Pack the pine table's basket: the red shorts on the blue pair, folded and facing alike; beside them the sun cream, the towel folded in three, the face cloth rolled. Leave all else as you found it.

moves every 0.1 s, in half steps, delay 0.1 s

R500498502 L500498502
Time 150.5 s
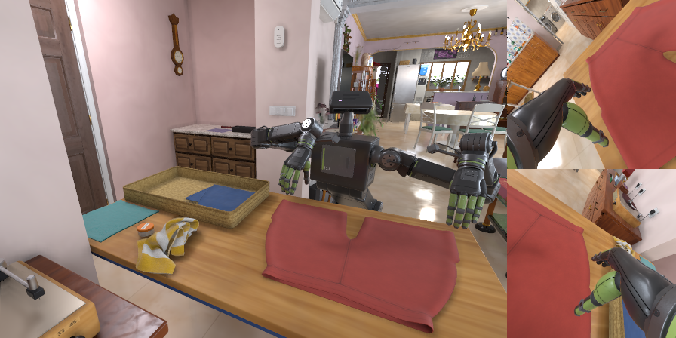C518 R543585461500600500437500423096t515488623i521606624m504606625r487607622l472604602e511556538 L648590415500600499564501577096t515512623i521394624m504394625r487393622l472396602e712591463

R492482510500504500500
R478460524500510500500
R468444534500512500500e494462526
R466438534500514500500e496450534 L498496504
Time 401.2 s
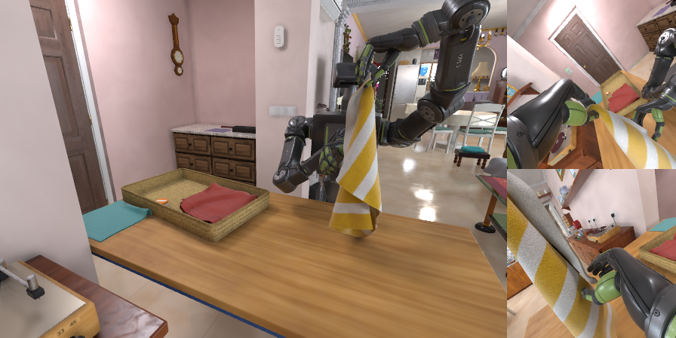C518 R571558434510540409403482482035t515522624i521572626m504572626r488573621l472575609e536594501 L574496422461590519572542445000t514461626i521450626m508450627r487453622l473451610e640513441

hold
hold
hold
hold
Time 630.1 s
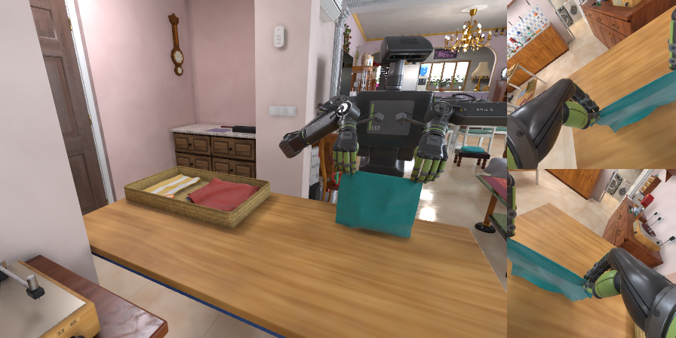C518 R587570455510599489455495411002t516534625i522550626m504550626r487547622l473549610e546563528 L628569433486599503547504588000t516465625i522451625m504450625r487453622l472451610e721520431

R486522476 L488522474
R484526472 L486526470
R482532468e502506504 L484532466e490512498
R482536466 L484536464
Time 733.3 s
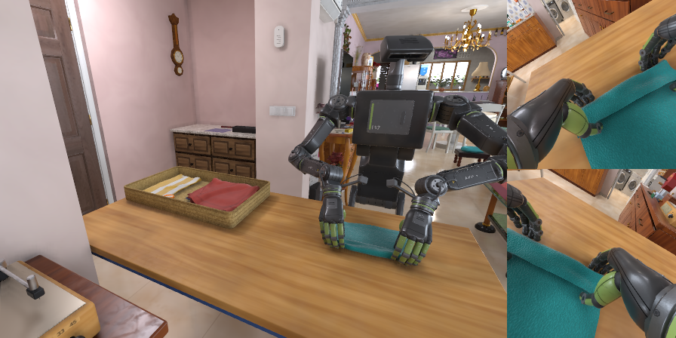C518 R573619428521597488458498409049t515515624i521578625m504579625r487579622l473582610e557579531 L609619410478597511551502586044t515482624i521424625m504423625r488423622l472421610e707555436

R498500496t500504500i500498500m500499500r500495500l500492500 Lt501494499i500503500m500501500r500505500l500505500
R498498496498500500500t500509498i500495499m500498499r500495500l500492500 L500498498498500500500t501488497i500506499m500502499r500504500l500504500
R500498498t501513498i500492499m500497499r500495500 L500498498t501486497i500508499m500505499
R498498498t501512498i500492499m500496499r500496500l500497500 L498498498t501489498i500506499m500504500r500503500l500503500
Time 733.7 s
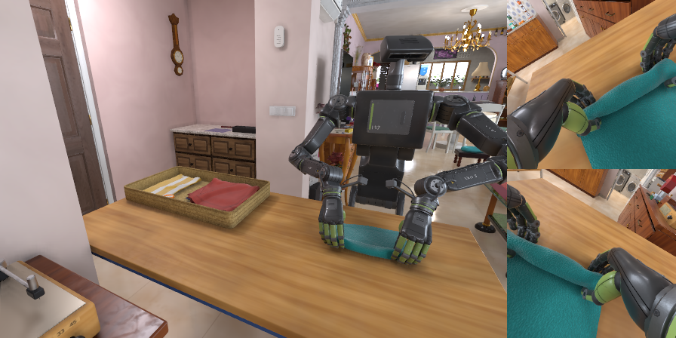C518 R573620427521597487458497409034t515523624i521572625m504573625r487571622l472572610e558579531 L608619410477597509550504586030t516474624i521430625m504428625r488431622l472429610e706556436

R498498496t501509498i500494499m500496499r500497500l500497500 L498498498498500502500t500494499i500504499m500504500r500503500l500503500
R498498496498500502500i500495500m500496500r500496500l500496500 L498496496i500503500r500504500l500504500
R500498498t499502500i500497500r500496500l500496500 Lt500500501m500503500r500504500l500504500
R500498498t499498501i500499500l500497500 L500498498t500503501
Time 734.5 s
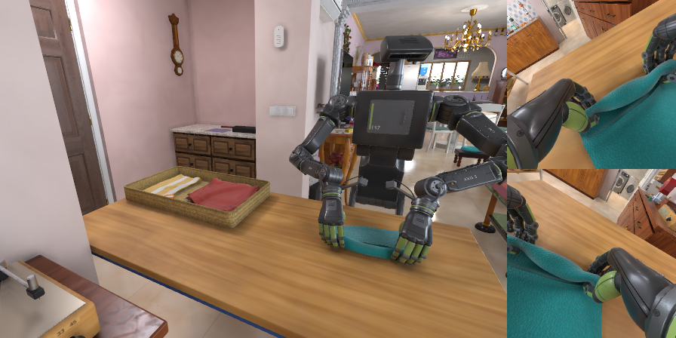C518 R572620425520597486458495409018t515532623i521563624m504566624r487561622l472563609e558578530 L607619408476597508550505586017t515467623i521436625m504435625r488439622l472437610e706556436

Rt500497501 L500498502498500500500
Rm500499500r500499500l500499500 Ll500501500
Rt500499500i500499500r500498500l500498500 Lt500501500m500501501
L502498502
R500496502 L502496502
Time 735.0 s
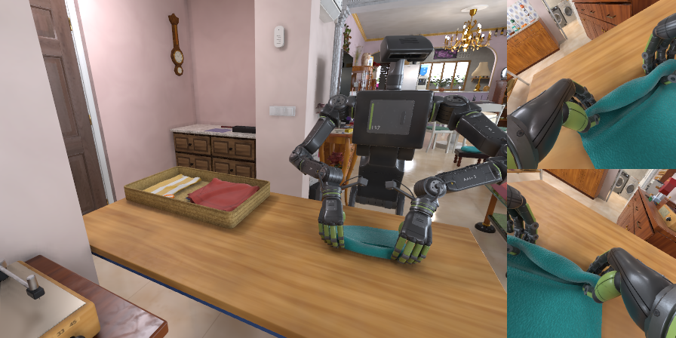C518 R572619425520597486458495409020t515529624i521564625m504565625r487559622l472561609e558578530 L607619408476597507550506586018t515469624i521436625m504435625r488441622l473439610e706556436

R500490500498500500500 L502492502
R500484500 L502486502
R500482500 L502484502500502500500
R500484498 L500488500
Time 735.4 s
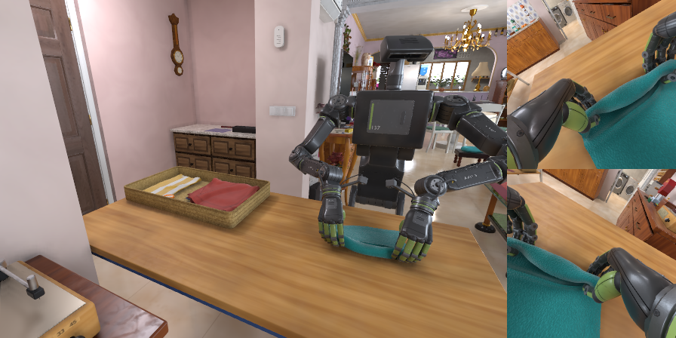C518 R572618425520597485458495409020t515529624i521563625m504565625r487559622l472561609e558578530 L608617408477597508550505586019t515469624i521436625m504435626r488441622l473439610e706556436

R498490494 L498492498r500501500
R496496490 L498496496
R496498490 L498498496
R496498490 L498498496
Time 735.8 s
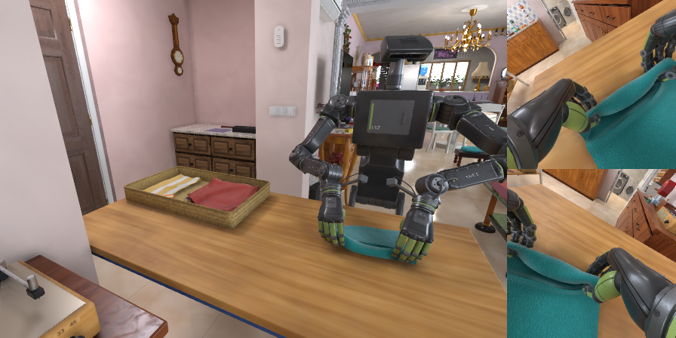C518 R571616423520597485458495409020t515529624i521563625m504565625r487559622l472561609e558577528 L607616407477597508551505586019t515469624i521436625m504435626r488441622l473439610e706555436

R496498492 L496498496
R496496492 L498498496
R494496490 L498498496
R496498492 L498496496
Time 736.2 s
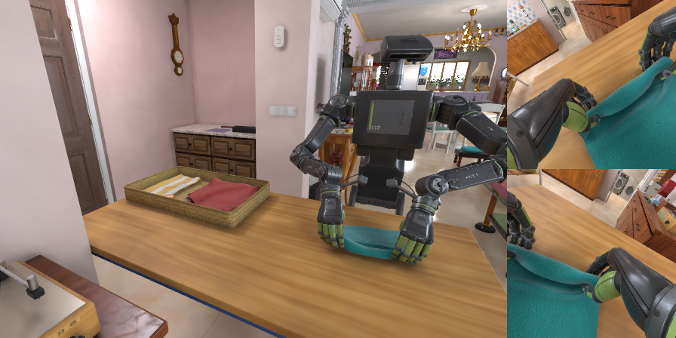C518 R570616421520597485458495409020t515529624i521563625m504565625r487559622l472561609e558577527 L606616406477597508551505586019t515469624i521436625m504435626r488442622l473439610e705555436

R498498496 L498496498
hold
hold
R500498500498498502500 L502498502498498502500
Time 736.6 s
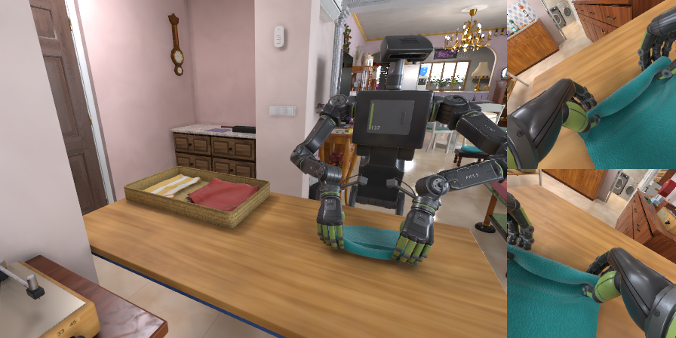C518 R569616419520597485458495409020t515529624i521563625m504565625r487559622l472561609e558576525 L606616405477597508551505586019t515469624i521436625m504435626r488442622l473439610e704555436

R498498498496494502500 L502498504498496502500
R498498498496494502500 L502500504496494502500
R498498498498494502500 L502498504496494502500
R498500496498494500500 L502498504496496502500
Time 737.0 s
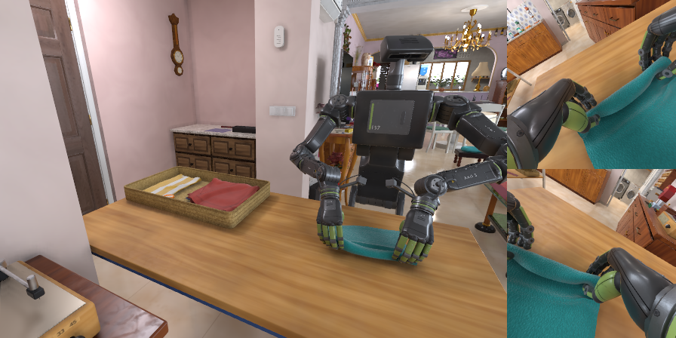C518 R569616419519597484462492408020t515529624i521563625m504565625r487559622l472561609e558576525 L606616406475597505548508587019t515469624i521436625m504435626r488442622l473439610e705556436

R498498496496494502500 L502498502494496502500
R500498500488492504500 L502500504488494506500e504510504
R502500504482492506500 L504500508482494508500
R502502508478494506500 L506502508480494510500
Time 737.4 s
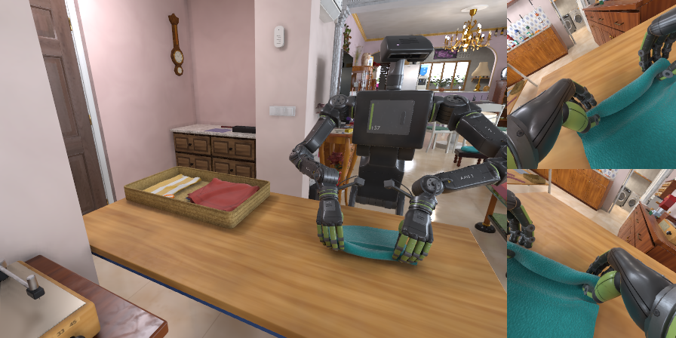C518 R568617418518596479467486407020t515529624i521563625m504565625r487559622l472561609e557576526 L606617406472596498544515588019t515469624i521436625m504436626r488442622l473439610e706557437

R502500508476494508500 L504500508478492510500
R504500508476494508500 L504500508476492510500
R504502508474494508500 L502502510476496510500
R504502510474496508500 L504502510476496510500
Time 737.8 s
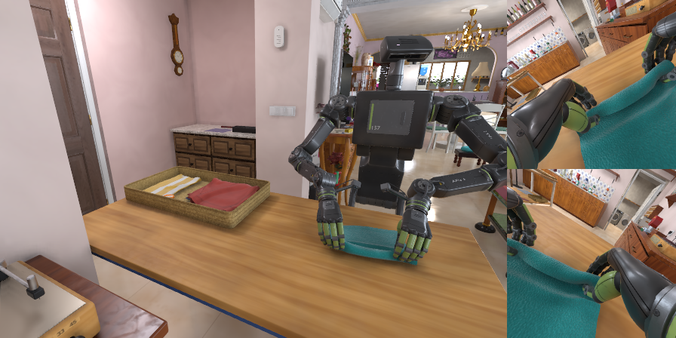C518 R569617418514592463473468409020t515529624i521563625m504565625r487559622l472561609e558580533 L607617406465592480538533586019t515469624i521436625m504436626r488442622l473439610e708564440

R504502510476496506500 L504500510476496510500
R504500508484496504500 L502500508484498508500
hold
hold
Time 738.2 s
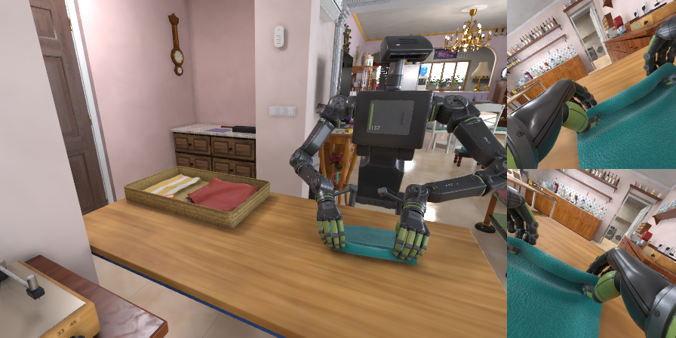C518 R569617420511586451477454414020t515529624i521563625m504565625r487559622l472561609e560584540 L607617408460586467534547582019t515469624i521436625m504436626r488442622l473439610e710570445

hold
hold
R500500500500502498500 L502500500
R500504500
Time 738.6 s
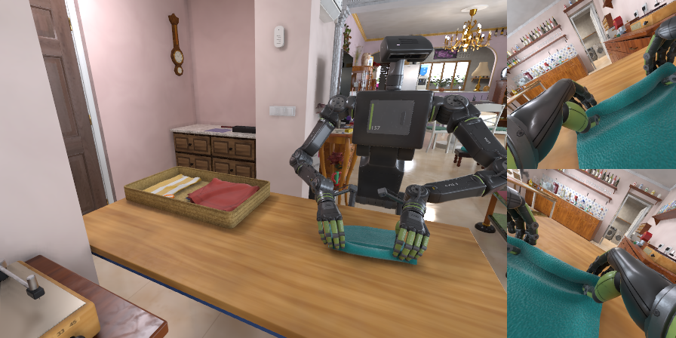C518 R569617419511586451477454414020t515529624i521563625m504565625r487559622l472561609e560585540 L607617407460586468534547582019t515469624i521436625m504436626r488442622l473439610e710570445

R500504496 L500500498
R498500492 L498500494
R498498488t500499501 L498500492
R496500488 L498498492
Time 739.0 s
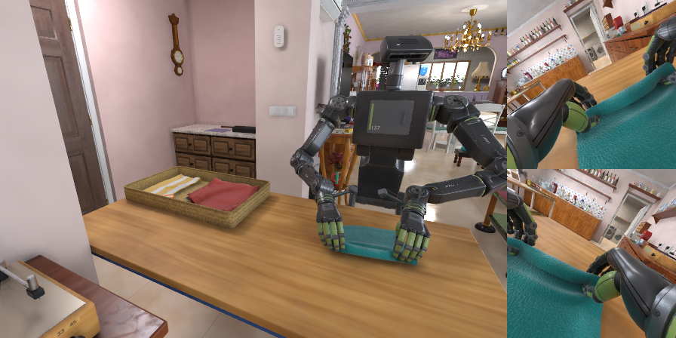C518 R569618418512586451476454414019t516530624i521563625m504565625r487559622l472561609e561585539 L607618406460586468534547582019t515469624i521436625m504436626r488442622l473439610e709570445

R496500488 L498498492
R498498490m500499500 L498498492
R500494494t499499500r500499500l501499500 L498494496
R500492498 L500492500498498500500
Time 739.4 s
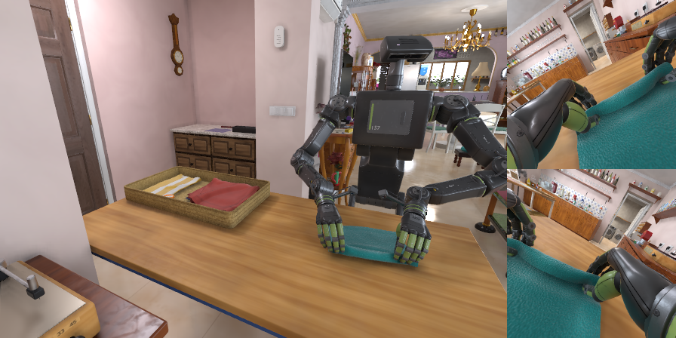C518 R568618415512586451476455414019t516530624i521563625m504564625r487559622l472561609e560583536 L606618404460586468534547582019t515469624i521436625m504436626r488442622l473439610e709570444

Rt499500500i500499500
L500496502500500500500
R502496502
hold
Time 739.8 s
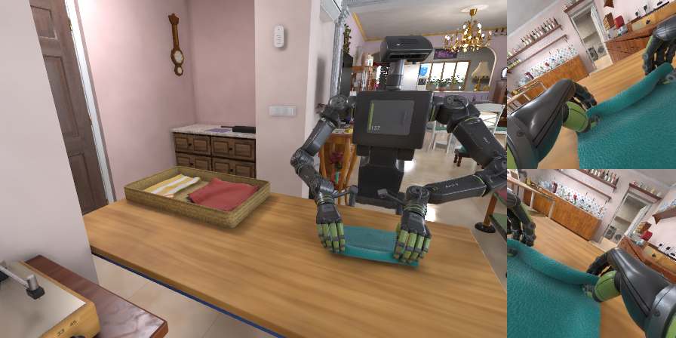C518 R568617415512586451476455414019t515529624i521562625m504564625r487558622l473560609e560583536 L606617404460586467533547582019t515469624i521436625m504436626r488442622l473439610e708570444

hold
hold
R502496506510498498500 L502496504510500496500t500501500r500499500e496484490
R502494510520498496500 L504494508520498492500t500503500i500498500m500498499r500495500l500496500
R500490510522498494500m500499500 L504492510524498490500t500505500i500496500m500496499r500492500l500493500
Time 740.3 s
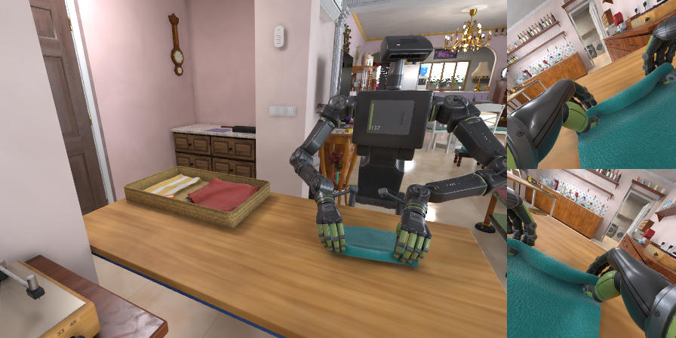C518 R568617416513588455476459412018t515530624i521562625m504564625r487558622l473560609e559582535 L606617405462588471534542584019t515470624i521436625m504436626r488441622l473439610e708569444

R502494512522498494500 L504494510524498490500t500505500i500495500m500496500r500492499l500492500
R502492510522498496500e478470480 L502490510520500492500r500493500l500493500
R504490508520498496500t500501500e484472478 L502490510518500494500r500496500
R502490508518500496500r500499500l500499500e490478480 L504492508518500494500
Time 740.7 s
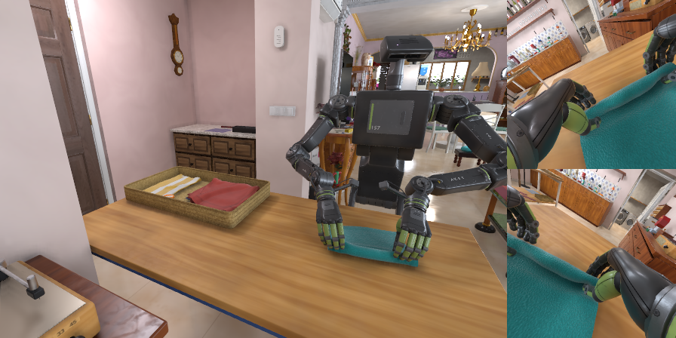C518 R568616418517594470476475406018t515529624i521562625m504563625r487558622l473560609e554576532 L607616407468594486536526590029t515475624i521431625m504431625r488432622l473430610e707564441

R504490510518500496500 L504490508516500494500
R504492510516500496500i500499500 L504492510516500494500
R504492510514500496500 L502492510514500494500
R504494512514500496500 L504494510512500494500e492482490
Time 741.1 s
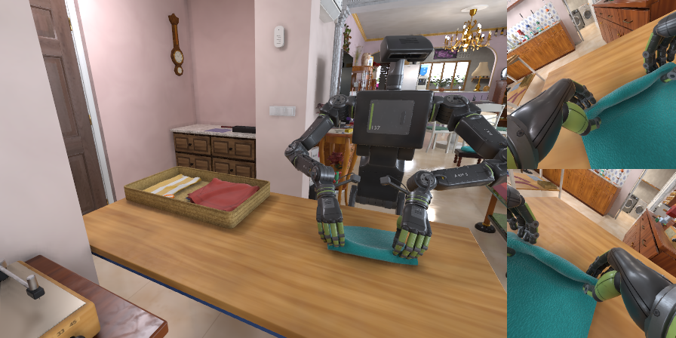C518 R569615420520596482475488404017t515530624i521562625m504563625r487557622l473559609e552572528 L608615409473596498536513592029t515475624i521431625m504431625r488431622l473429610e706561439

R504494512514500496500 L504494512512500496500
R504494510510500498500 L504494512510500496500
R504496510508500498500 L504496512508500496500
R504498512506500498500 L504496512506500498500
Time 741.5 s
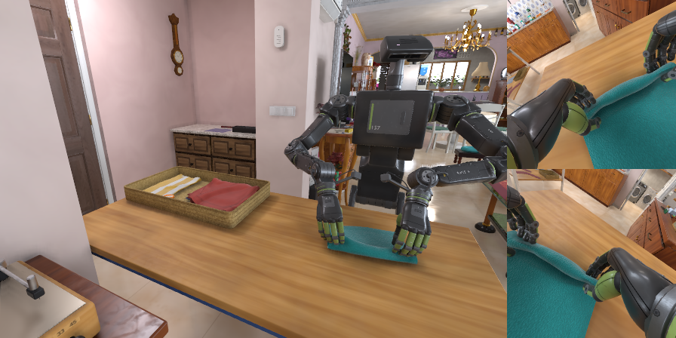C518 R570614423523597491475497403017t515530624i521561625m504563625r487557622l473559609e552570527 L608614412476597505537504593029t515475624i521431625m504431625r488431622l473429610e706558437

R504498512506500500500 L502498510506500498500
R504498508504500500500 L502498506
hold
L502498502
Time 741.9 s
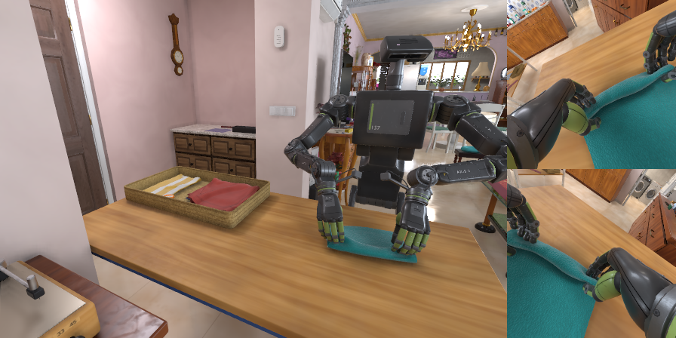C518 R570614424523597494475500403017t515530624i521561625m504563625r487557622l473559609e551570527 L609614413478597509537500593029t515475624i521431625m504431625r488431622l473429610e705557437

hold
R500496500
R498496494496500500500 L502498504
R496498488492500502500 L502498506
R496500486490500502500 L502500506
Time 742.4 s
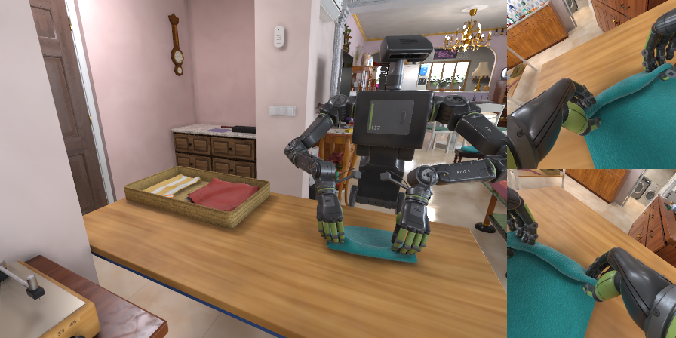C518 R570614423523597493475499403017t515530624i521561625m504563625r487557622l473559609e551570526 L609614414478597509537500593029t515475624i521431625m504431625r488431622l473429610e706558437

R496498486490500502500 L502500506
R496498486490502502500 L502498506
R496498486490502504500 L502498506
R498500488484502504500 L502498506
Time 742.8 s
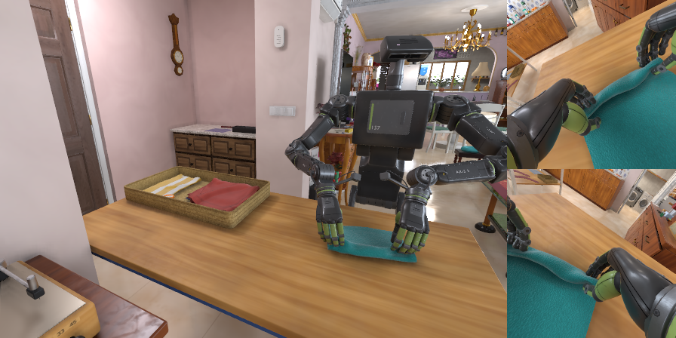C518 R569614419521597485474491404017t515530624i521561625m504563625r487557622l473559609e552571526 L609614415478597509537500593029t515475624i521431625m504431625r488431622l473429610e706558437

R498504488480500506500 L504498508
R498506490478500506500 L504498508
R498506492476502506500 L502500508
R502504496476502506500
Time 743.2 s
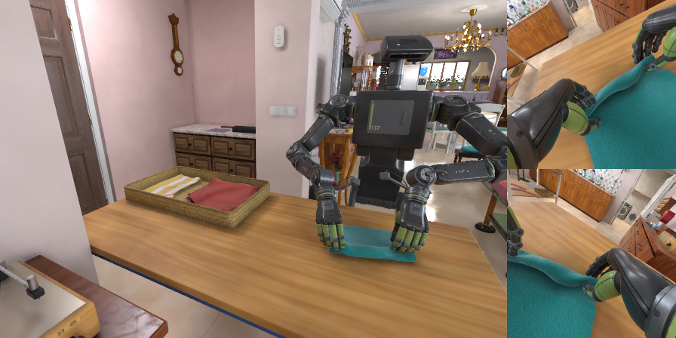C518 R568616416517594471475476406017t515530624i521561625m504563625r487557622l473559609e554574528 L609614416478597509537500593029t515475624i521431625m504431625r488431622l473429610e706558437

R504504502476500506500
R504504506474500506500
R502506506476500506500
R504502504486500504500 L502496504
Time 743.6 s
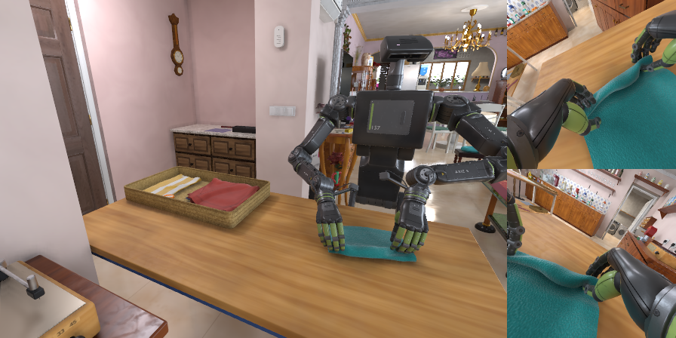C518 R568617416513588454476458412017t515530624i521561625m504563625r487557622l473559609e557580534 L609615416478597509537500593029t515475624i521431625m504431625r488431622l473429610e706558437

R502500502
hold
hold
hold
hold
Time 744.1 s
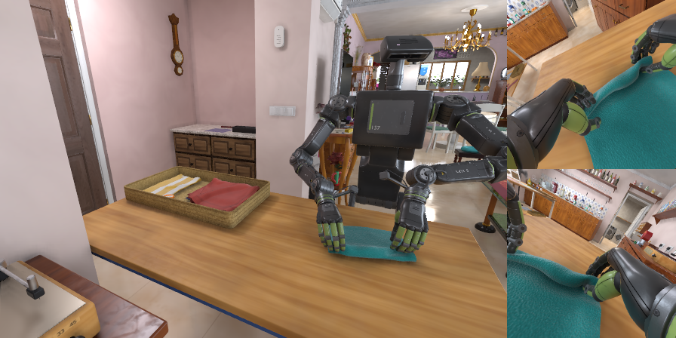C518 R568617415512586451476455414017t515530624i521561625m504563625r487557622l473559609e559583536 L610614416478597509537500593029t515475624i521431625m504431625r488431622l473429610e706558437

R500498506506500498500t500499500i500501500r500501500l500501500
R500500508510500498500t500495500i500506500m500505500r500508500l499508500
R500498508514500498500t500491500i500511500m500510500r500511500l499514500
R502496508518500496500t500490500i500512500m500511500r500515500l500511500
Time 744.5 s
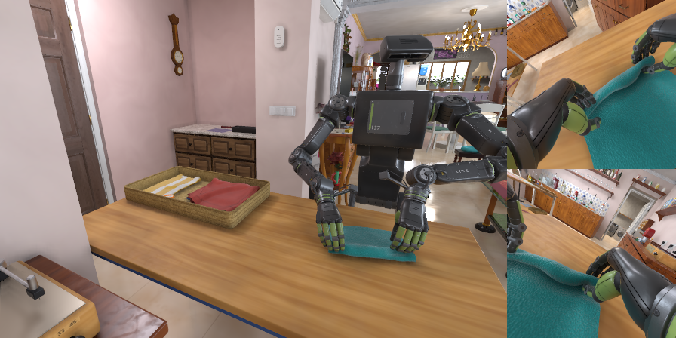C518 R568618416513589456476459412022t515528624i521564625m504565625r487561622l472563610e558581535 L610614417478597509537500593029t515475624i521431625m504431625r488431622l473429610e706558437

R502492506518500494500t500492500r500512500l501510500
R502494506518498494500t500495500l501506500e480470480
R502494506518498496500t500498500
R500494508518500496500
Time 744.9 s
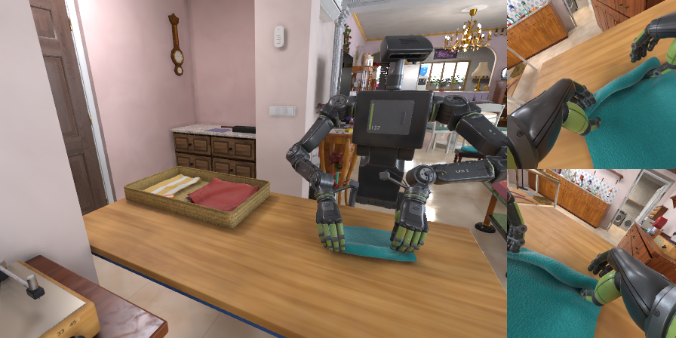C518 R568617418517593468475473407040t515519624i521574625m504574625r487575622l473575610e554577532 L610614416478597509537500593029t515475624i521431625m504431625r488431622l473429610e706558437

R502496506
hold
hold
R502494504506498500500
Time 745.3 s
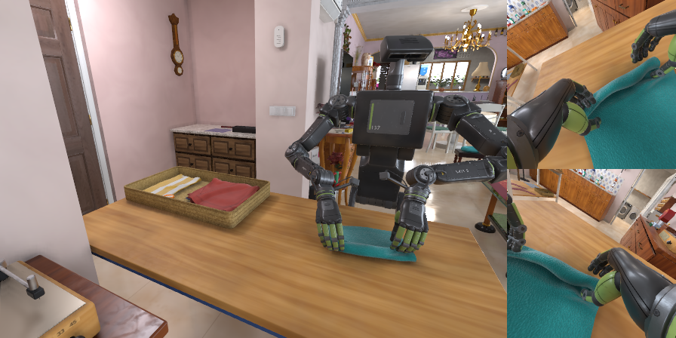C518 R568617419518595474474479406041t515519624i521575625m504574625r487575622l473576610e553574530 L610614417478597509537500593029t515475624i521431625m504431625r488431622l473429610e706558437

R504490508512498498500
R506488510514498496500
R506488510514498496500
R506490512512500498500
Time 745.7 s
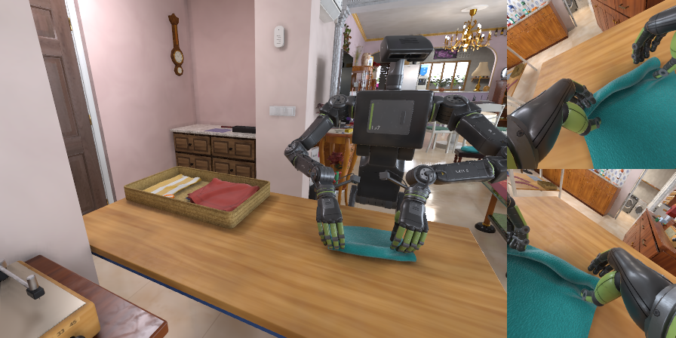C518 R569615420520596482475487404041t515519624i521575625m504574625r487575622l473576610e552572529 L610614417478597509537500593029t515475624i521431625m504431625r488431622l473429610e706558437

R506494514510500498500
R504494514508500498500
R504492514508500498500
R506496514508500498500
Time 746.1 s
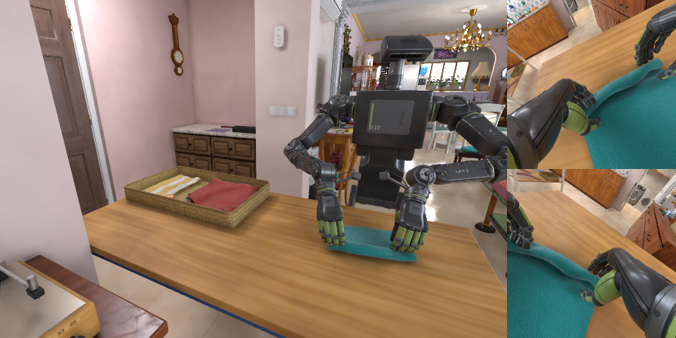C518 R570614423522597489475495403041t515519624i521575625m504574625r487575622l473576610e551570528 L610614417478597509537500593029t515475624i521431625m504431625r488431622l473429610e706558437

R506498514506500498500
R504500514504500498500
R504498514504500498500
hold
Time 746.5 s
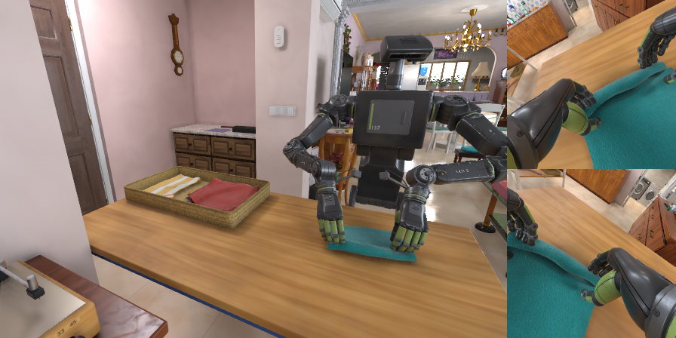C518 R571614426523597493475499403041t515519624i521575625m504574625r487575622l473576610e550570528 L610614417478597509537500593029t515475624i521431625m504431625r488431622l473429610e706558437

R502498504
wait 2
R500488502
R502478502
R502474500
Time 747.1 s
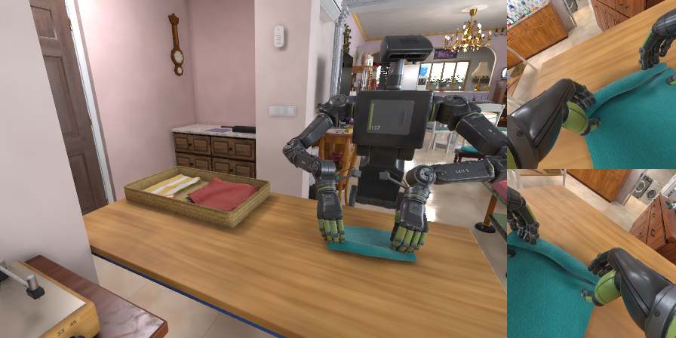C518 R571614427524597494475500403041t515519624i521575625m504574625r487575622l473576610e550569529 L610614416478597509537500593029t515475624i521431625m504431625r488431622l473429610e706558437

R502476502498498502500
R504480510492494504500
R506484516486490506500
R506488520482486508500
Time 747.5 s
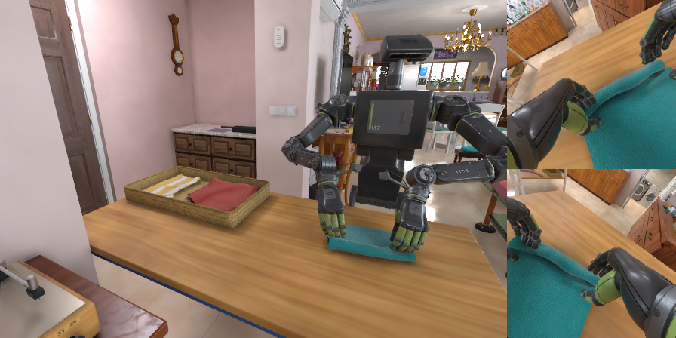C518 R572609427522597492477497403041t515519624i521575625m504574625r487575622l473576610e548568530 L610614416478597509537500593029t515475624i521431625m504431625r488431622l473429610e706558437

R506490520480486508500
R506490520482486506500
R506490520482486506500
R506490520482486508500
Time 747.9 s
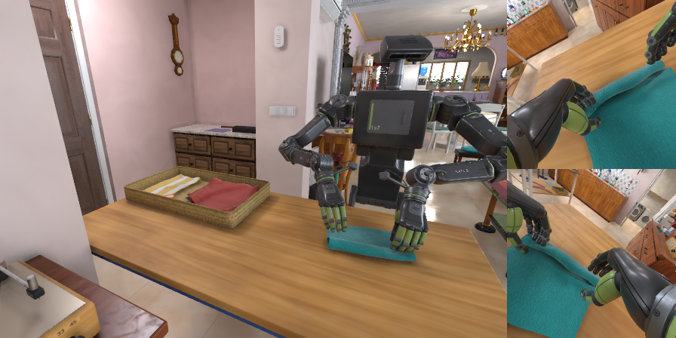C518 R572607431518596481488483402041t515519624i521575625m504574625r487575622l473576610e546569538 L610614417478597509537500593029t515475624i521431625m504431625r488431622l473429610e706558437

R506490520482486508500
R508490520480486506500
R506490518482488506500
R504492512490492504500
